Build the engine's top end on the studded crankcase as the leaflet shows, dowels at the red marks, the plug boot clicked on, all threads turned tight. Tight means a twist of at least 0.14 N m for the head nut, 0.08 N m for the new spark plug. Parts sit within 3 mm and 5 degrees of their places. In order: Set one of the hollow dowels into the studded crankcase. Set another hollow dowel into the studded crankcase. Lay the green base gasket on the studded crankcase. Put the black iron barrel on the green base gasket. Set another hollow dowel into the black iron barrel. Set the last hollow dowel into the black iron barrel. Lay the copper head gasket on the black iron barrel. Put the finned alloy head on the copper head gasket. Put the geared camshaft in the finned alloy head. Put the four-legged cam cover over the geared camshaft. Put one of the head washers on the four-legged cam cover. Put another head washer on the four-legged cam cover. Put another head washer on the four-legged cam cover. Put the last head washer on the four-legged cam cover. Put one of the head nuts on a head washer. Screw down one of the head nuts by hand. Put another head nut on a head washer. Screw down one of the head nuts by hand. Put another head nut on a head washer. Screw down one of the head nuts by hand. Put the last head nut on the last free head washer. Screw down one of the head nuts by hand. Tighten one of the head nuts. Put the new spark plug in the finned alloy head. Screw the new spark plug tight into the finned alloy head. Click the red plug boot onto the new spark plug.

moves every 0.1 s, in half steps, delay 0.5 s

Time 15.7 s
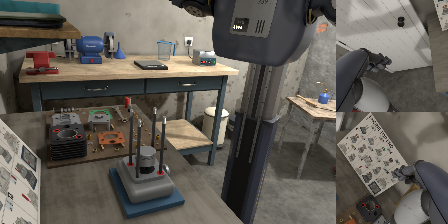C522 R472486426500600500435500424096t515488623i521606624m504606625r487607622l472604602e452461513 L577477353500600500565500576096t515512623i521394624m504394625r487393622l472396602e671449381

R466520548500514494500 L492530491491530510500
R457524564501518490500 L490540486488538513500
R453528576500520487500 L484546483488544517500
R455530582499522489500 L479550479488546517500
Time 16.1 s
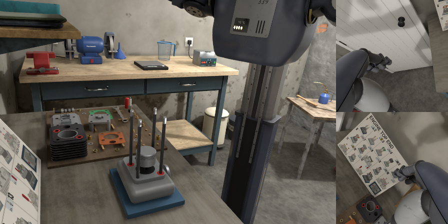C522 R472486426500600500435500424096t515488623i521606624m504606625r487607622l472604602e452461513 L577477353500600500566500575096t515512623i521394624m504394625r487393622l472396602e672449381

R460532586499522489500 L476552476490548520500
R466532590500522487500 L471552472492550520500
R471532592500522487500 L465552470493550521500
R474530590497520489500 L461550469495548522500
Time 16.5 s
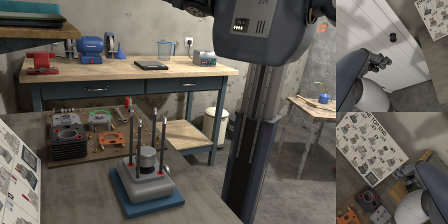C522 R464490437506600500426505432096t515488623i521606624m504606625r487607622l472604602e452467524 L575485350490599493581512557096t515512623i521394624m504394625r487393622l472396602e675465375

R481526580499518491500 L464544468498542520500e483524486
R489522570498516493500 L468538469498534518500e460558475
R492522565498514493500e546540548 L464536468499534516500e439584468
R492524573499516491500 L454544460503538518500
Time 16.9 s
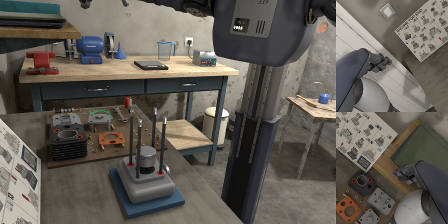C522 R457496454514599497418510444096t515488623i521606624m504606625r487607622l472604602e459478543 L570495346475597493593526527096t515512623i521394624m504394625r487393622l472396602e673491370

R494528586497518491500 L442550457504544520500
R497530596495520490500 L436550457504546520500
R501528599495518490500 L435546459507544519500
R507526592497516491500e580548533 L439542460507540517500
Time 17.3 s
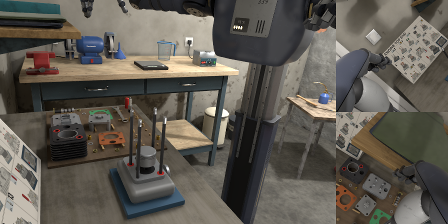C522 R453503473521597492411515457096t515488623i521606624m504606625r487607622l472604602e470487559 L560505339459591503591541494096t515512623i521394624m504394625r487393622l472396602e668500366

R508524580496514492500e579534529 L447538462506534514500
R507516559497512495500e566510525 L459528470505524510500
R506510540499508496500e543500516 L473518479503516505500
R504504520 L488510490501508503500
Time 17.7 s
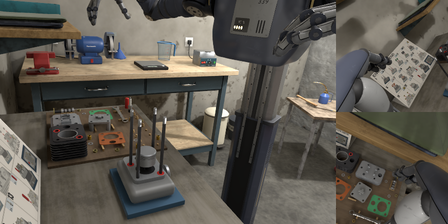C522 R453509492526595485407521469096t515488623i521606624m504606625r487607622l472604602e486499570 L547515330450584522577555467096t515512623i521394624m504394625r487393622l472396602e645519358

hold
hold
R501500498 L501500498
hold
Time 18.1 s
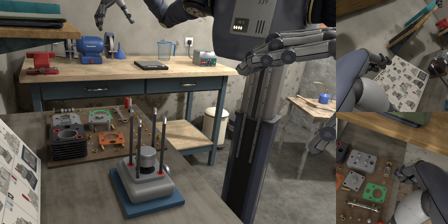C522 R454513507529593480406525477096t515488623i521606624m504606625r487607622l472604602e503506577 L536522324449577538562564454096t515512623i521394624m504394625r487393622l472396602e619521353

hold
Ri499500500m500493500r500499500
Ri497500500m500467494r500480501l501492504
Ri495500500m501445473r501448487l503463506
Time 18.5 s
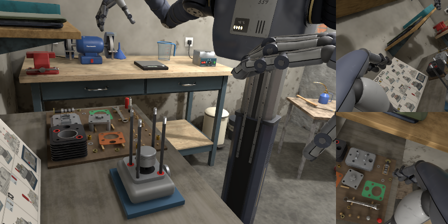C522 R455513509530593479406525478096t515488623i521606624m504606625r487607622l472604602e505506578 L536523323449576540560565453096t515512623i521394624m504394625r487393622l472396602e615520352

Ri495500500m502449457r502438457l507439486
Rm502473461r502459447l506447460
Rm501492478r502486461l505474456
Rm500498492r501499488l501496474
Rm500499495r500500498l500500492
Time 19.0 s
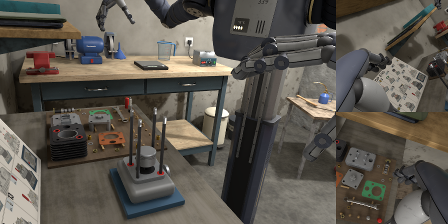C522 R455513509530593480406525478096t515488623i520606624m504594625r487601622l472603603e505506578 L536523323449576540560565453096t515512623i521394624m504394625r487393622l472396602e615520352

Rr500500498l500500498
Rl500500498
hold
Rr500500498l500500498
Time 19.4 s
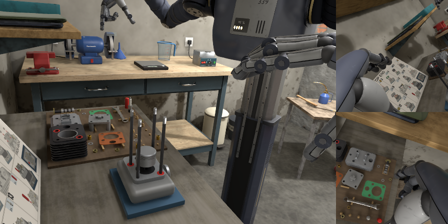C522 R455513509530593480406525478072t515488623i515605624m506544582r489540575l479539579e505506578 L536523323449576540560565453096t515512623i521394624m504394625r487393622l472396602e615520352

Rr500500499l500500498
hold
hold
hold
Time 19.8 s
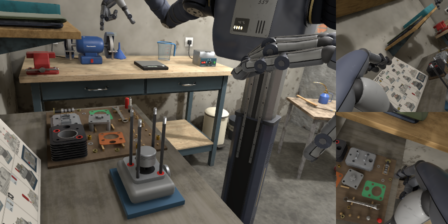C522 R455513509530593480406525478072t515488623i515605624m506543575r490540567l479539562e505506578 L536523323449576540560565453096t515512623i521394624m504394625r487393622l472396602e615520352

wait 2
R494510486501492503500t500502501i500499501
R489524469503484505500t500504501i500496501
R484534457503476505500i500492502m500500499l500501499
R482540450503472505500t500512503i500484503m500500497r500501498l501501498
R481542448504470508500t500505501i500499500m500501500r500501500l501500500e466490489
R483542447501470509500t500513503i500494501m500500498r500500498l500500499e466490487
R488544446501470509500t500497498i500511497m500500502r500500501l500500501e465488485
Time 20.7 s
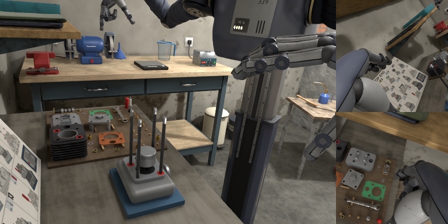C522 R454514508530594481406525476071t515488623i515606624m506543575r490540566l479539560e504506578 L536523323449576540560565453096t515512623i521394624m504394625r487393622l472396602e615520352

R492544445501470509500t500499498i500504497m500500501e465486485
R496546446501470509500t500496498i500504497e467486485
R500546446500470508500t500502499i500497498e467488484
R506548447500470508500t500505500
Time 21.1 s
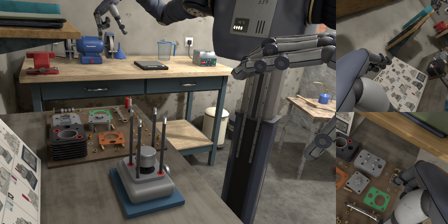C522 R450523498529595489412522458053t515498626i515588628m506543573r490541565l479539559e498503576 L536523323449576540560565453096t515512623i521394624m504394625r487393622l472396602e615520352

R510548449500470508500i500495500
R516548448498472508500t500505500
R520546450498472506500t500505500i500494500
R524546451498472506500t500505500
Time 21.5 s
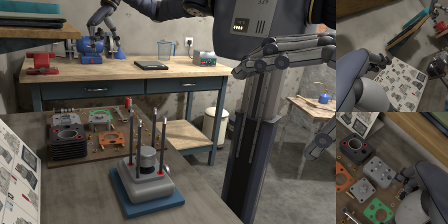C522 R448531487525597496421518441055t515498625i515592627m506543574r490541566l479539560e490500573 L536523323449576540560564453096t515512623i521394624m504394625r487393622l472396602e615520352

R526548451498474508500t500505500i500495500
R531548453498476508500t500505500i500496500
R535546456496476507500i500495500
R538546458496476505500t500504500i500495500
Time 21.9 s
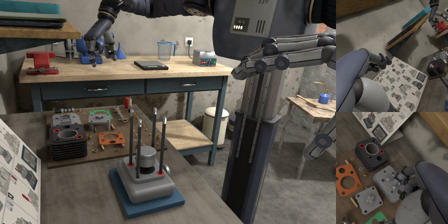C522 R449542476520598502436515425049t515502624i515588625m506544574r490541566l479539560e482496568 L536523323449576540560564453096t515512623i521394624m504394625r487393622l472396602e615519352

R542548459496476505500t500508500i500495500
R545552457496474505500t500504500i500495500
R549554457496474505500t500507500i500495500e456496438
R555556457496472507500t500503500i500495500e456506432 Le499504502
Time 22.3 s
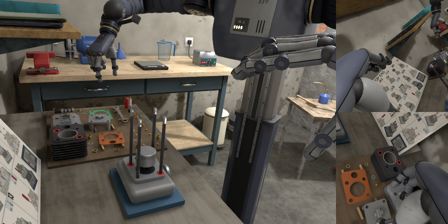C522 R455554464514599505454511412039t515509624i515582625m506544574r490541566l479539560e473491562 L536523323449576540560564453096t515512623i521394624m504394625r487393622l472396602e615519352

R562560456496468507500t500507500i500495500
R566564458494466506500t500504500i500495500
R565568460494468506500t500504500i500495500
R557566465494472505500t499504500
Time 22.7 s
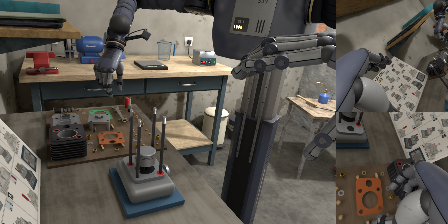C522 R463563456510599505469508405030t515515624i515576625m506544574r490541566l479539560e464488551 L536523323449576540560564453096t515512623i521394624m504394625r487393622l472396602e615519352

R544562474494476505500t499504500i499498500
R525552487495486503500t500505499i500495499
R510538495t501514497i501485496m500500497r500500497l500500498
R502520501t500503499i500496499m501500500r500499500l500500499
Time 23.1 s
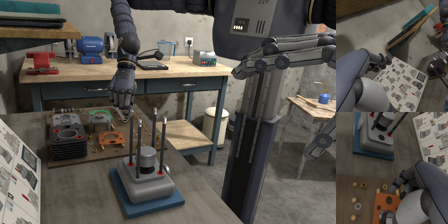C522 R477578445503600503495504400020t515522624i516570625m506544574r490541566l479539560e454491534 L536523323449576540560565453096t515512623i521394624m504394625r487393622l472396602e615520352

Rt500497501i499505501m500500501r500500501l500499500
R500500500500500500500l500500501
hold
Rt500499500
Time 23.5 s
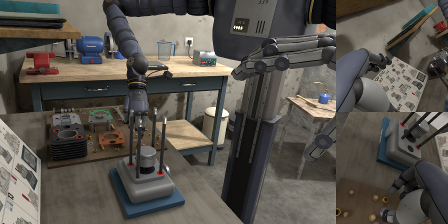C522 R487592439500600500512500401014t515526624i515566625m506544574r490541566l479539560e451500522 L536523323449576540560565453096t515512623i521394624m504394625r487393622l472396602e615520352

hold
hold
hold
hold
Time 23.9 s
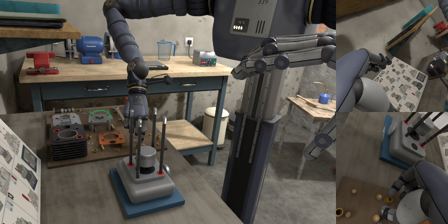C522 R487594439500600500512500401011t515528624i515564625m506544574r490540566l479539559e451502521 L536523323449576540560565453096t515512623i521394624m504394625r487393622l472396602e615520352

R495506496
R490514493
R488518490
R488518490
R490516491
R494514494
R497508497
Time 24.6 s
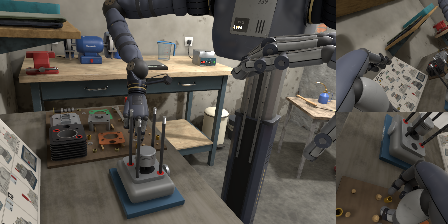C522 R486595438500600500512500401012t515527624i515566625m506544574r490541566l478539559e451502521 L536523323449576540560565453096t515512623i521394624m504394625r487393622l472396602e615520352

hold
Rt500504500i500497500
hold
Rt500504500i500496500
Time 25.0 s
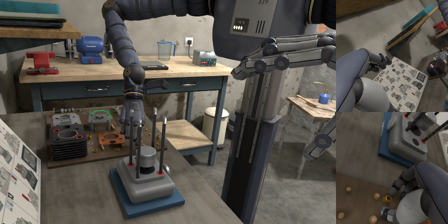C522 R484599436500600500512500401012t515527624i515566625m506544574r490541566l478539559e451504518 L536523323449576540560565453096t515512623i521394624m504394625r487393622l472396602e615520352

Rt500504500i501496500
Ri501495500
Rt500504500i501495500
Rt499504500i500495500
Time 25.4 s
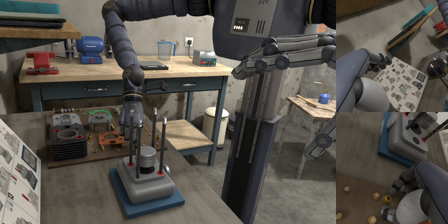C522 R484599436500600500512500401010t515529624i515565625m506544574r490541566l478539559e451504518 L536523323449576540560565453096t515512623i521394624m504394625r487393622l472396602e615520352

Ri500495500
Rt500504500i501494500
Rt501503499i501495498r500500499
Rt501507498i501492497m500500497r500500497l501500498
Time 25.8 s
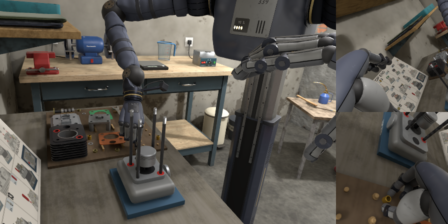C522 R484599436500600500512500401004t515533624i516561626m506544574r490541566l478539559e451504518 L536523323449576540560565453096t515512623i521394624m504394625r487393622l472396602e615520352

R499504502t502510496i502490495
Rt501510497m500500497r500500497l501500497
Rt501510497i502490497m500500497r500500497
Rm500500497l500500498
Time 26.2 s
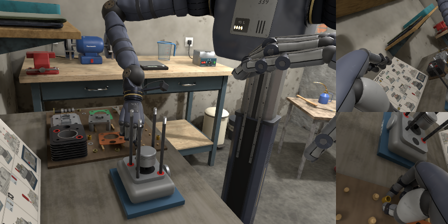C522 R484599436500600500512500401000t515536625i516558627m506544574r490541566l478539559e451504518 L536523323449576540560565453096t515512623i521394624m504394625r487393622l472396602e615520352

Rm500500497r500500497l500500498
Ri501494498m500500497r500500497l500500498
R500498500t499499501i499501501m500500506r500500505l500500504
R501482498t499500501i499499501
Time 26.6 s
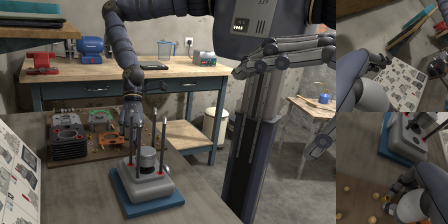C522 R484600436500600500512500401000t515537624i517557625m506544571r490540563l479539557e451504518 L536523323449576540560565453096t515512623i521394624m504394625r487393622l472396602e615520352

R502464494t500502501e493470496
R503444478t500504500e490462484
R503446470500502500500t501504499i501495499m500500499
R502470482t501508497i501491497m500500497r500500497l500500498
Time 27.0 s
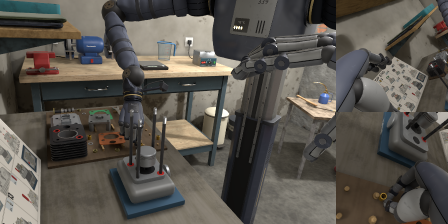C522 R484600436500600500512500401000t515541623i517552624m506544568r491540560l479539554e451504518 L536523323449576540560565453096t515512623i521394624m504394625r487393622l472396602e615520352

Rt501505498i501494498
Rm500500497l500500497
R499500502m500500497r499500498
Rt501504499m500500497r499501498l500501498
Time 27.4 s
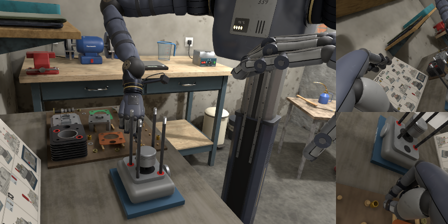C522 R484591433500600500512500401000t515541625i516553626m506544574r490540566l479539559e449499516 L536523323449576540560565453096t515512623i521394624m504394625r487393622l472396602e615520352

hold
Rr500501499
Ri501496499
hold
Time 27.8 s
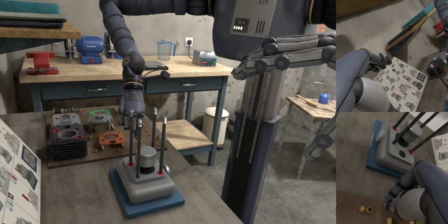C522 R484589432500600500511500401000t515541624i517552626m506544571r491540563l479539557e449497515 L536523323449576540560565453096t515512623i521394624m504394625r487393622l472396602e615520352

R503502503500502500500t501503499i501497499
R506504508500506500500t500502499i500499499m500500503r500500502l500500501
R508506513500508500500t500494499i499508500m500500505r500498503l500500502
R508508513500508500500t500495500i499507500m500500505r500498504
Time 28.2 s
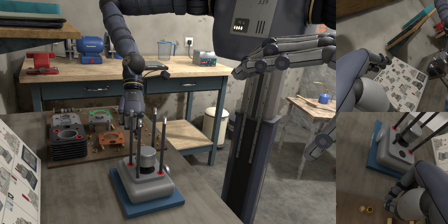C522 R484589431500600500511500401000t515540624i517552626m506544568r490541561l478540555e449497515 L536523323449576540560565453096t515512623i521394624m504394625r487393622l472396602e615520352

R508510513500510500500t500491500i499509500r500499503l500500502
R507510513500510500500t500496500i499504500
R508510515500508500500t500494500i499506500r500501501
R508510515500508500500t500498500i499502500
